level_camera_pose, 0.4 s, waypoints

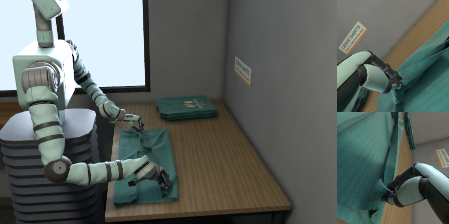R -13 812 1186, 48 88 4, 13 -12 98, 0, tips 12 29 105, 18 41 105, 2 40 106. L -149 784 1636, 40 92 3, -91 40 -8, 0, tips 11 -32 105, 18 -41 105, 3 -40 106. Base. Camera 856, 0 38 92, 100 0 0
R497703547548588504513488598000t500500500i500500500m500500500 L463696659540592503409540492000t500500500i500500500m500500500 B500500500

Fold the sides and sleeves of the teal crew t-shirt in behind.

R495705546550587505513487598000t503524490i498485493m503492496 L460702659542591504410542491000t507461475i496525484m502515490
